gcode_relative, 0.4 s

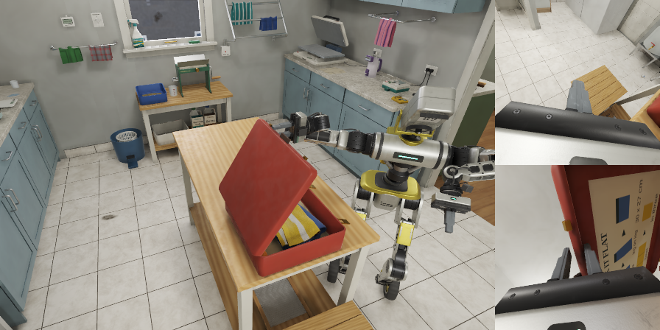R 393 -528 1284, 67 -74 2, 1 -1 -100, 25. L 441 129 1036, 82 1 -58, 1 -100 0, 0. Base. Camera 1389 -275 1818, -78 -29 -56, -34 94 -1

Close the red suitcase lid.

T1 G91 G1 X8.3 Y4.8 Z0.4 A0.0 B0.2 C1.0 S25.4
T2 G91 G1 X1.4 Y-4.1 Z-0.4 A0.0 B0.0 C-0.5 S0.0
M100 (base) -2.3 0.0 -1.1
